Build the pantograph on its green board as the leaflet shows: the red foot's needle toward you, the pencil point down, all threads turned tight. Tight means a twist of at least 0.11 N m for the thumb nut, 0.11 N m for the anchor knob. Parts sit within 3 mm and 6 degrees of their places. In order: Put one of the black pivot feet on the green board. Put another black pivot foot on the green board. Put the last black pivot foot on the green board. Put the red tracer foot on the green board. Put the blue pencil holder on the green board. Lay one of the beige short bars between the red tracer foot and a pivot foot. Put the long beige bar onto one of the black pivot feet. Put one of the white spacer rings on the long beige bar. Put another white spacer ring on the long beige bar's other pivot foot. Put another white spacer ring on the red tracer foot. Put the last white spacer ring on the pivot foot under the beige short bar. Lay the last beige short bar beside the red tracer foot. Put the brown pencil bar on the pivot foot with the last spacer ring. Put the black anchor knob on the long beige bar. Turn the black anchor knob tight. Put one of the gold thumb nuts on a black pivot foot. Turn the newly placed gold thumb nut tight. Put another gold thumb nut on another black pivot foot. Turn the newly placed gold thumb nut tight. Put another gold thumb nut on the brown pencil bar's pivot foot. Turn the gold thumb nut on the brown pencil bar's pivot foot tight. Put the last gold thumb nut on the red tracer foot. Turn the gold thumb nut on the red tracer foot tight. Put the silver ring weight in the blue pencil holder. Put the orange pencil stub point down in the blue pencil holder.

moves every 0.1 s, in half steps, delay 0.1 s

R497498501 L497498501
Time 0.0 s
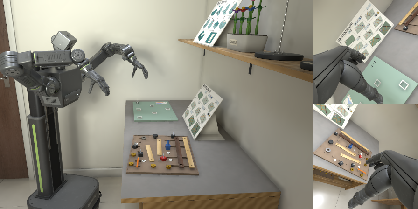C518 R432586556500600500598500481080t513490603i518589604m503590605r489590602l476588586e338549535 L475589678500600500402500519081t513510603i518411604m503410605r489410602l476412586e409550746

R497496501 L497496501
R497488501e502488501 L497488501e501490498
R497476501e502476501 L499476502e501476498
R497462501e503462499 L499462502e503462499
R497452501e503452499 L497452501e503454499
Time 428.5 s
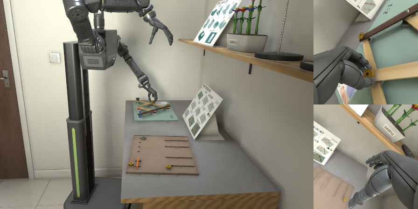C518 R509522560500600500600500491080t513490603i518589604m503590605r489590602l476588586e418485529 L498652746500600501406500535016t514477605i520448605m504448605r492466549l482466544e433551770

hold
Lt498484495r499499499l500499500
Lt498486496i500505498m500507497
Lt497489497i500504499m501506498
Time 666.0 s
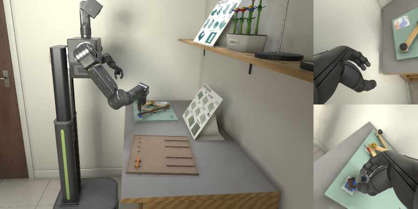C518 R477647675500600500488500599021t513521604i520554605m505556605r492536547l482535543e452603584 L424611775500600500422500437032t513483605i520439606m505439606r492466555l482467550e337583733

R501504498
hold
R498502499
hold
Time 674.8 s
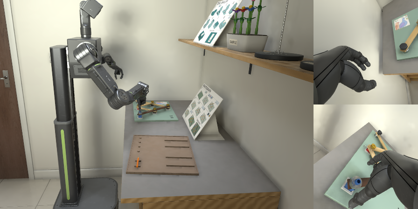C518 R477645672500600500490500600054t513492604i513582604m505537563r492534555l482533550e452602580 L424611775500600500422500437032t513483605i520439606m505439606r492466555l482467550e337583733

R546502369501540510500t500513489i500489489
R550502350501544510500t500511487i501490494
R549504343501546510500t500511491i501489498
R546504341501548510500t501511496i501490500
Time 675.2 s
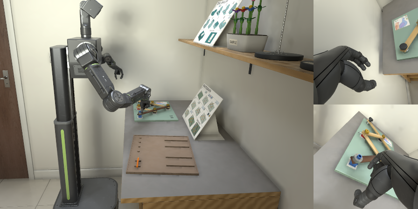C518 R485645653495600501511499599032t513507595i513567592m505536563r492534555l482533550e448600566 L424611774500600500422500437032t513483605i520439606m505439606r492466555l482467550e337583733

R543504342503550511500t501510499i501495500
R537504340503550511500t502511500i501495500
R532504337506550510500t500499499i501498499m500500499
R524504335506552510500i500498500m500500499
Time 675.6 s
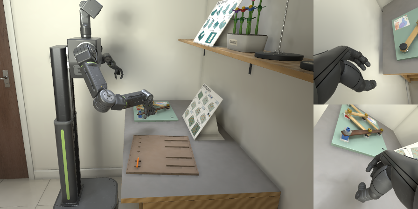C518 R493646625489599505540499591015t514519591i514558592m505536563r492534555l482533550e439594548 L424611775500600500422500437032t513483605i520439606m505439606r492466555l482467550e337583733

R517504335507552509500t500500499i500498500m500501500
R509506336507552509500i500499500m500500501
R505504335507550509500t500504500i500499500
R498504336508550507500t500504500
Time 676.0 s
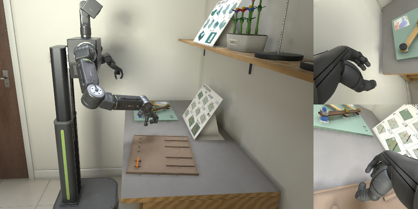C518 R497647596486598514567499574014t514520590i515555592m505537562r492534555l482533550e428584534 L424611774500600500422501437032t513483605i520439606m505439606r492466555l482467550e337583733

R492504334508550507500t500501500i500498499m500500499
R484506335509550505500t501504499i501494498m500500498r500500499l500500499
R479506336509550505500t500500501i500499500m500501500r500500501l501500500
R472506336509548505500t500503499i500498499m500500499r499500500
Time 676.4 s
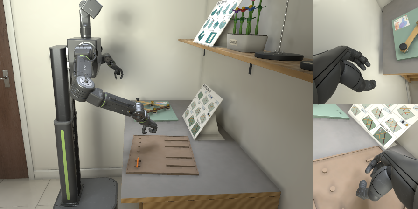C518 R496647567488596523587499550009t514523590i515553591m505536562r492534555l482533550e419572524 L424611774500600500422501437032t513483605i520439606m505439606r492466555l482467550e337583733

R466504338509548505500t500500501i499503501m500500501r500500501l500500501
R461504339508546502500
R457506342509546501500e455500497
R459516362509540501500e466520506
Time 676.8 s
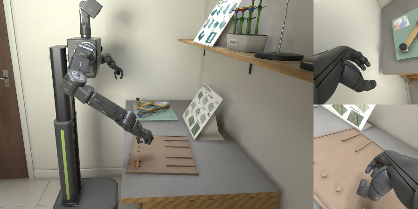C518 R492648538493594532598500522008t514524590i515554591m505536562r492534556l482533550e412566521 L424611774500600500422501437032t513483605i520439606m505439606r492466555l482467550e337583733

R466532396506530501500
R479536438504518500500
R489526475
R496512495
